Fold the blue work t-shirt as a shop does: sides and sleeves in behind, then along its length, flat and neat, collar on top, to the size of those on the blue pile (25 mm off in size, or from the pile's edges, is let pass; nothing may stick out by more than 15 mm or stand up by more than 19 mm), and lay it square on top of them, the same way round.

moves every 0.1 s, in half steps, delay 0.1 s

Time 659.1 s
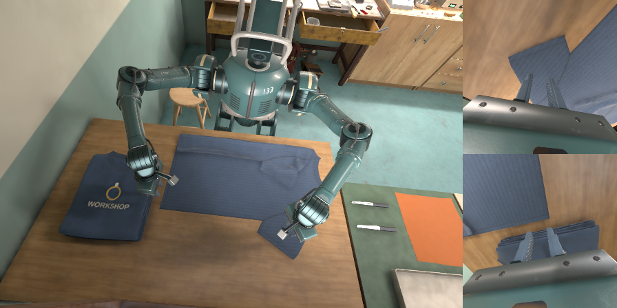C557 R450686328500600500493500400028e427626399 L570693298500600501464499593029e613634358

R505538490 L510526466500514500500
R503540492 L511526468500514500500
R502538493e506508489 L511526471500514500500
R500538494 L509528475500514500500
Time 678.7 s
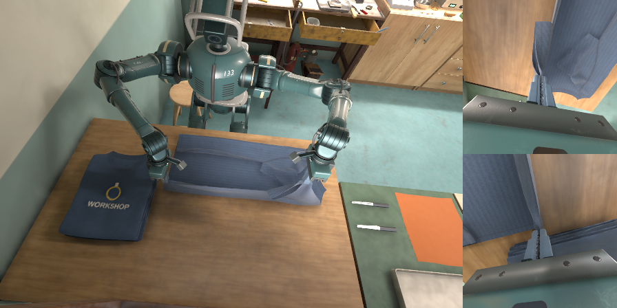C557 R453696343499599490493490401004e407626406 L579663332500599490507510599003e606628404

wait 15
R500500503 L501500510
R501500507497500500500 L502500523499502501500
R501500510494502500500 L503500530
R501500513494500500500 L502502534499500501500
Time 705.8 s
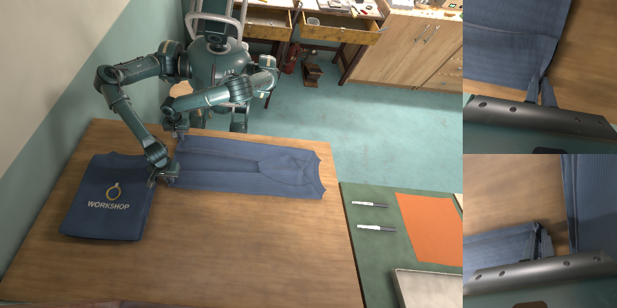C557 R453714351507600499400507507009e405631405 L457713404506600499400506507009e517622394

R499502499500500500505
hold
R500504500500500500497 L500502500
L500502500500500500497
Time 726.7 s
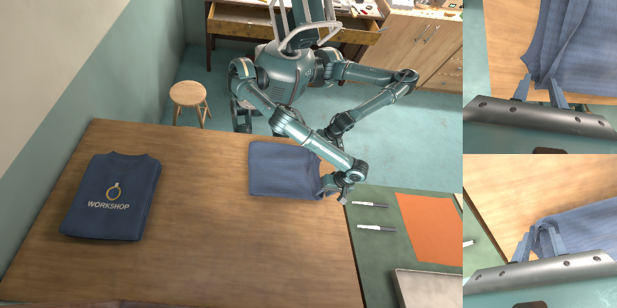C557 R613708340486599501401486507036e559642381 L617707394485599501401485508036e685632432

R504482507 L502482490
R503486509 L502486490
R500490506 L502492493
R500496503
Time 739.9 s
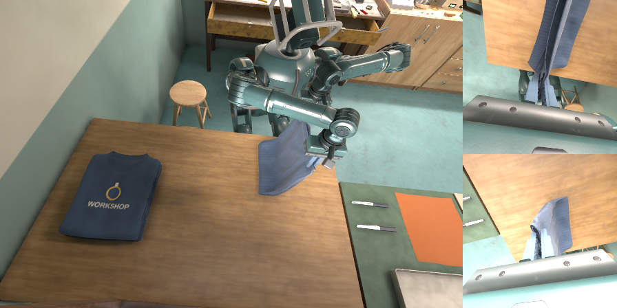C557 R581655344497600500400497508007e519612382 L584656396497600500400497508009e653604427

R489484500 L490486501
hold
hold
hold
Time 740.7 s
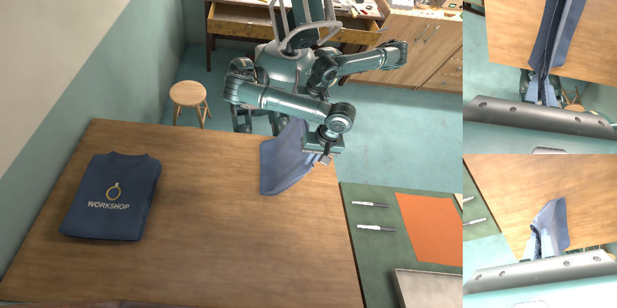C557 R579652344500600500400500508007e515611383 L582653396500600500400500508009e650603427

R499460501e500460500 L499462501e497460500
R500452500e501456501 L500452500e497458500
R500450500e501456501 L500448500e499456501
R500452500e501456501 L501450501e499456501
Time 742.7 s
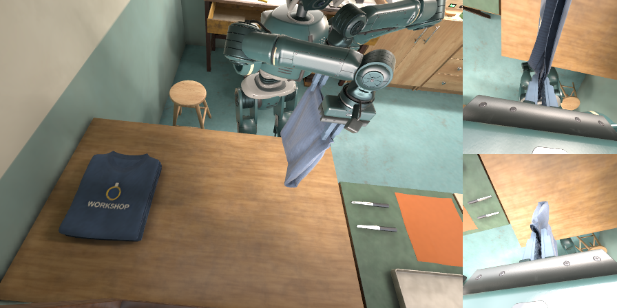C557 R578617344500600500400500508007e515576383 L582619396500600500400500508009e650567428

hold
hold
hold
hold
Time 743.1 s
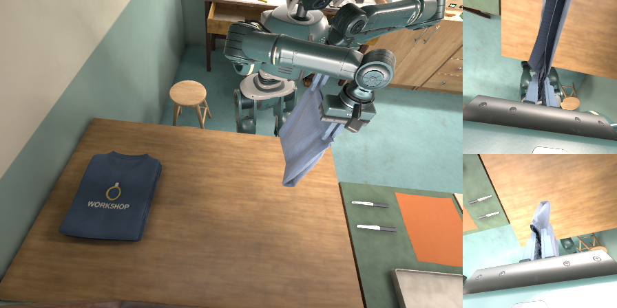C557 R578617344500600500400500508007e515576383 L582618396500600500400500508009e650567428

hold
hold
hold
B501498497
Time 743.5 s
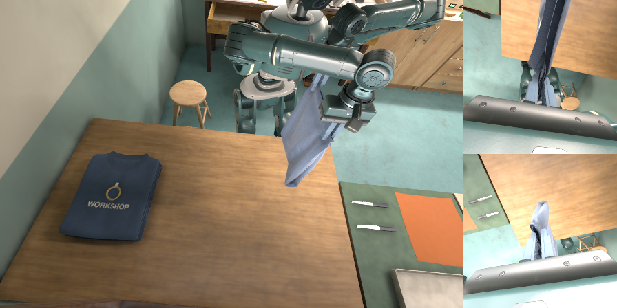C557 R578617344500600500400500508007e515576383 L582618396500600500400500508009e650567428

B502493489
R499500499 B504487478
B506480466
L496500498500500497500 B507474456
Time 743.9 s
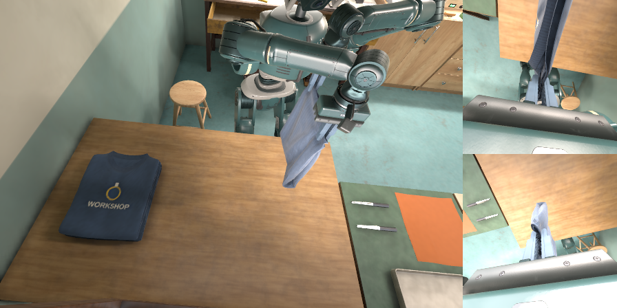C557 R572617343499600499401500511007e510576383 L577618394499600500401499511009e646567423

B508469449
B509467445
B509466443
B508467446
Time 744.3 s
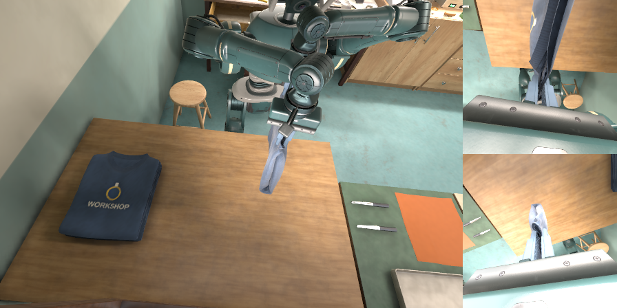C557 R545617337500600500403500523007e485576386 L557618388500600499403501523009e625567406

B508469449
B507474456
B506479464
B504485475
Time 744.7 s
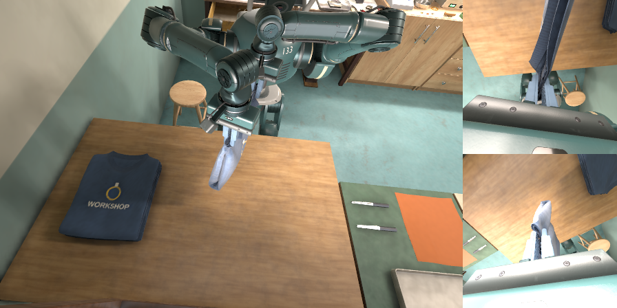C557 R511617336500600500408500539007e461576393 L530618384501600499408501538009e602567392

B502492486
hold
B500500499
B501499498
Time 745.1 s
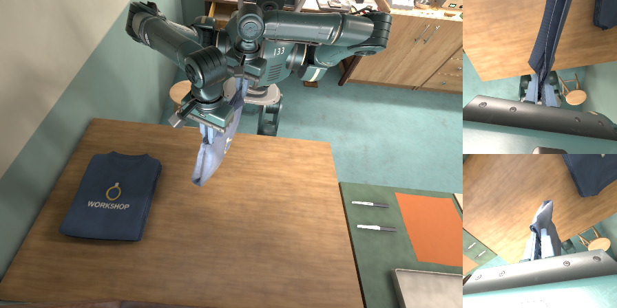C557 R496617337500600500411500545007e453576397 L519618384501600499410501544009e594567388

B501497496
B501496494
B501495493
B502495491
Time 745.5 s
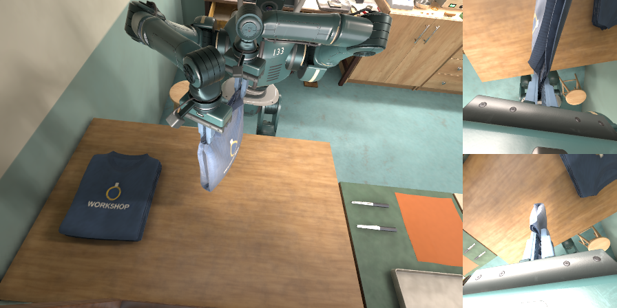C557 R495617337500600500411500546007e451576397 L518618384500600499411501545009e592567387

B502494490
L500500500 B502493489
B502493488
B503492486
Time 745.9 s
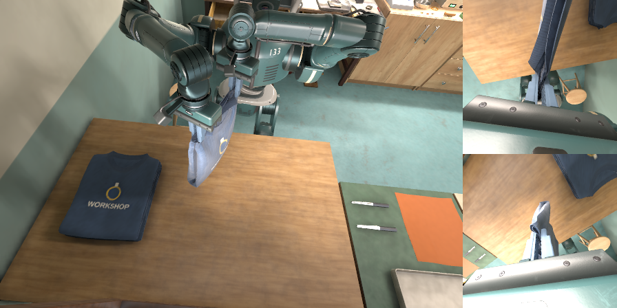C557 R488617338500600500412500548007e447576400 L513618384500600499412501548009e587567385

B503491485
B503491485
B502491485
B502491484
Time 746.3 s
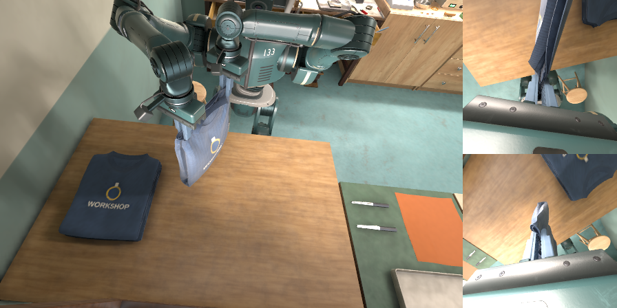C557 R480617339500600500414500551007e440576403 L507618384500600499414501551009e580567382

B503490483
B504490483
B503489483
B503490483
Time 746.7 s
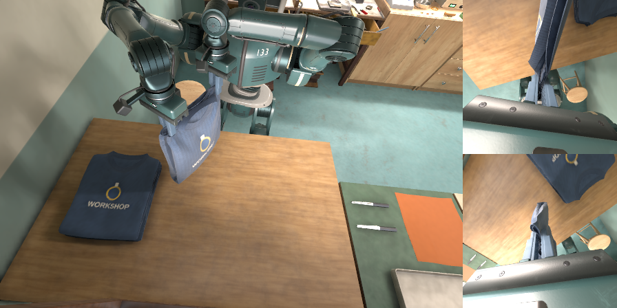C557 R470617342500600500417500556007e433576407 L499618385500600499417501555009e572567379

B503490483
B503490482
B503490483
B503490484
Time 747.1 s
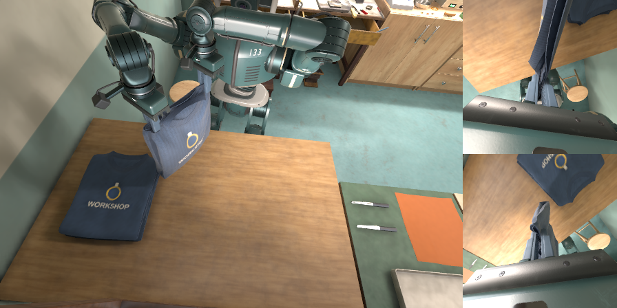C557 R458617345500600500420500560007e426576412 L489618386500600499420501560009e563567377

B503491485
B503491485
B502492486
B502492487
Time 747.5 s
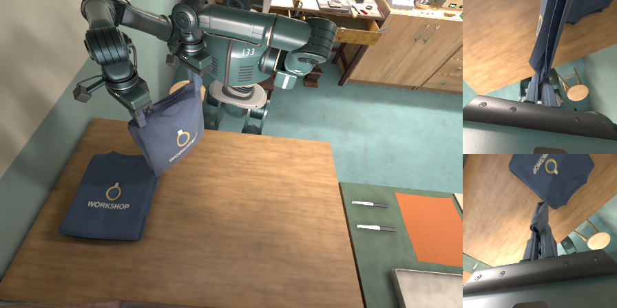C557 R448617348500600500423500564007e419576416 L481618388500600499423501564009e554567375

B502493488
B502493489
B502494490
B502495492
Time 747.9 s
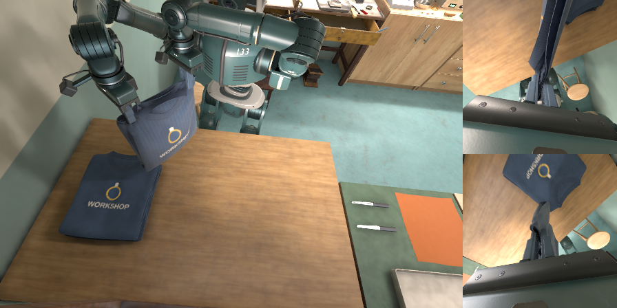C557 R441617351500600500426500567007e414576420 L475618390500600499426501567009e548567374

B501496493
B501497494
B501498496
B500499498
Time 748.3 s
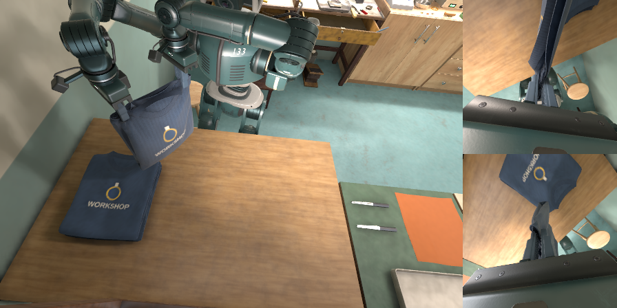C557 R436617353500600500427500569007e412576423 L472618391500600499427501569009e544567373

hold
hold
hold
hold
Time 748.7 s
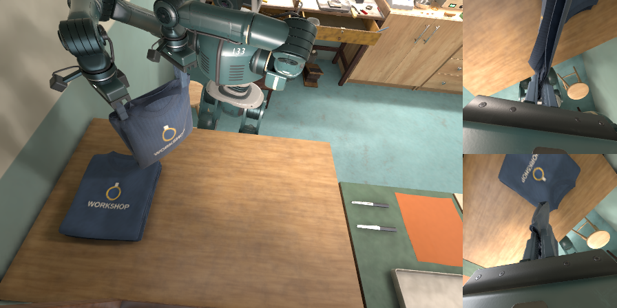C557 R436617353500600500428500569007e411576423 L471618391500600499427501569009e543567373

hold
hold
hold
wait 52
B500496499
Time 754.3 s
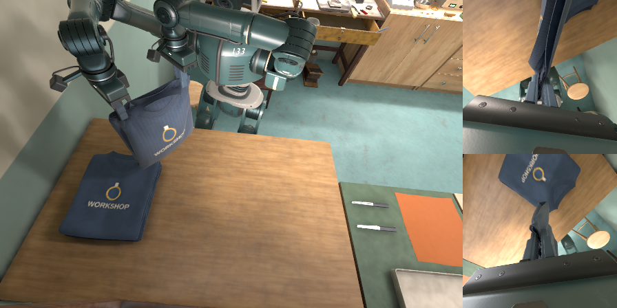C557 R436617353500600500428500569007e411576423 L471618391500600499427501569009e543567373

B501489498
B502480497
B503475496
B503474495
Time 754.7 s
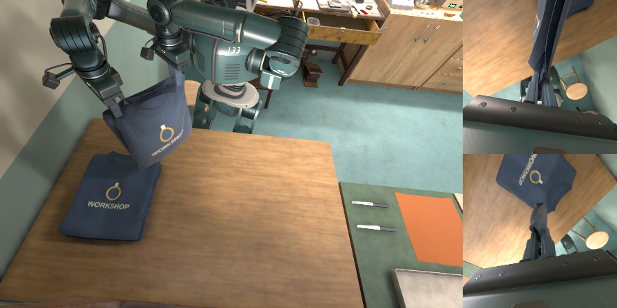C557 R430617355499600500428500569007e407576425 L465618393500600499428500569009e539567374

B502476496
B501483497
B501492499
hold
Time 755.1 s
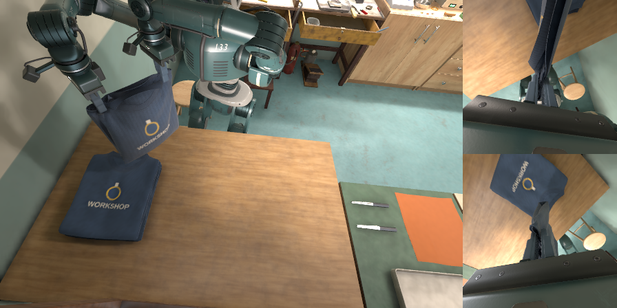C557 R419617359500600500429500570007e397576429 L455618396500600499429501570009e528567377

hold
hold
hold
hold
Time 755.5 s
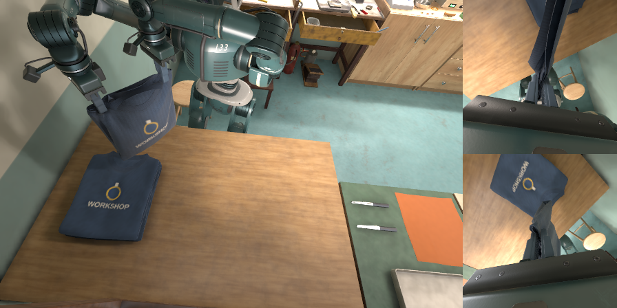C557 R420617359500600500429500570007e396576429 L456618396500600499429501570009e528567377

hold
hold
hold
hold
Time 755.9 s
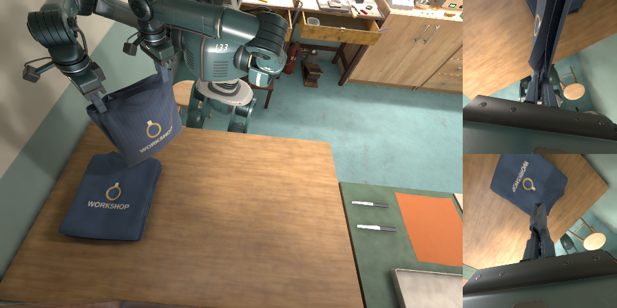C557 R420617359500600500429500570007e396576429 L456618396500600499429501570009e528567377

hold
hold
hold
hold
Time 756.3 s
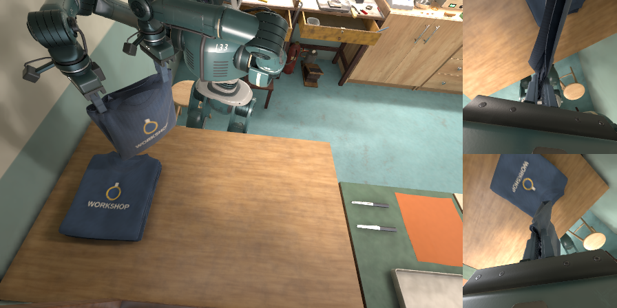C557 R420617359500600500429500570007e396576429 L456618396500600499429501570009e528567377

hold
hold
hold
R497500497499502499500 L499500496
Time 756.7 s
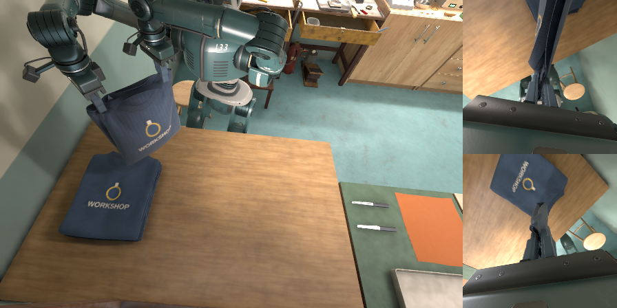C557 R420617359500600500429500570007e396576429 L456618396500600499429501570009e528567377

R495500494497502497500 L497500491499502499500
R490500490496504496500 L496502484496506496500
R486502485495506494500 L494502479495508494500
R482502478493508493500 L491502470493508493500
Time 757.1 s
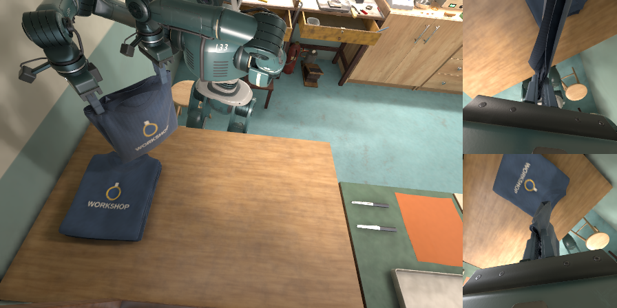C557 R418617357502600497430503572007e396576429 L455619393502600497431503572009e527567377

R478502474493510493500 L490502463492508491500
R475502471492510491500 L489502456489510491500
R473502468488512490500 L487502451489512491500
R470502465486514491500 L486504447488514490500
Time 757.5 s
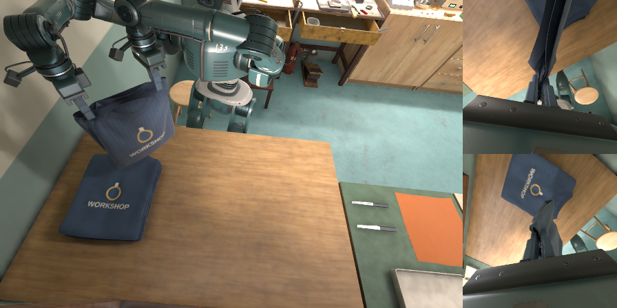C557 R413618351508599491436512576007e394579428 L453619385508599490436512576009e522568377

R469504464486514491500 L485504446488514490500
R467504462485514490500 L484504441485516490500
R467502462483516488500 L484504439483516491500
R469504461485516490500 L482504437483516491500
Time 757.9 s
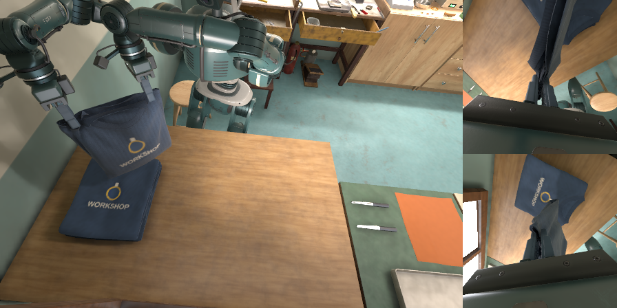C557 R407619344513597481444523580007e392582428 L450620374513597481444523580009e517571378

R469504461485516490500 L482502437482516490500
R470504459483514491500 L482504437482516490500
R469502461483514491500 L481504439483514491500
R471504464483514491500 L482504440482514492500
